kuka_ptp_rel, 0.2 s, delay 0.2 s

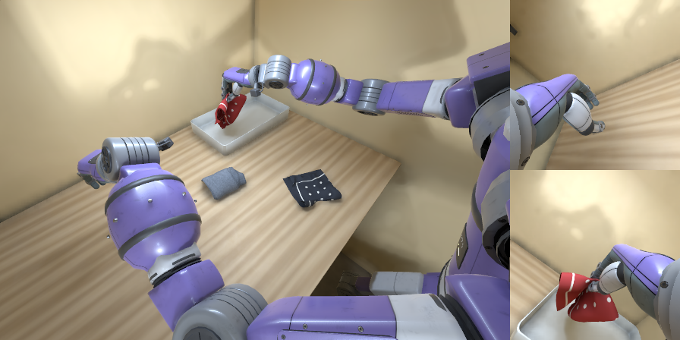R joints 76 39 -44 88 17 -55 45, 708 -243 197, 45 -3 -89, 89 -8 45, 0, tips 14 39 125, 21 51 126, 3 49 126, -13 47 121. L joints 83 26 -43 73 24 -63 34, 727 194 175, 26 1 -97, -96 -5 -26, 35, tips 15 -22 124, 21 -72 125, 4 -72 125, -12 -72 121. Torso joints 440. Base. Camera 270 338 596, 33 -60 -72, -87 -50 2

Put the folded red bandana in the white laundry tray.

R: PTP_REL {A1 6.72, A2 -5.93, A3 -0.96, A4 -17.49, A5 6.56, A6 0.86, A7 -9.01}
L: GRIP(35.1)
